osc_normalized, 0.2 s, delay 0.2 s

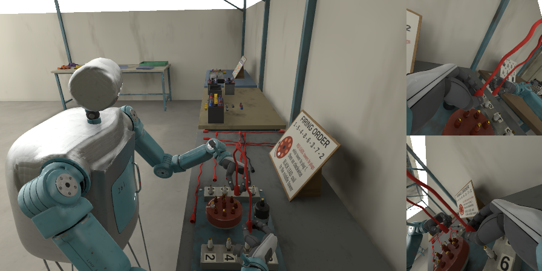R 556 -101 138, -33 93 -14, 94 34 5, 13, tips 15 31 124, 21 59 126, 3 59 126. L 526 53 168, -14 -91 -39, -98 17 -4, 13, tips 15 -32 124, 21 -60 126, 4 -60 126. Base. Camera 442 -674 699, -4 91 -41, 100 4 -2

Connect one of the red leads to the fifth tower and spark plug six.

[0.003, -0.004, -0.089, -0.004, 0.004, 0.001, 0.99, 0.000, 0.000, 0.000, 0.000, 0.000, 0.000, 0.000, 0.000, 0.000, 0.000, 0.001, -0.089, -0.001, 0.011, 0.000, 0.99, 0.000, 0.000, 0.000, 0.000, 0.000, 0.000, 0.000, 0.000, 0.000, 0.000, 0.000, 0.000]
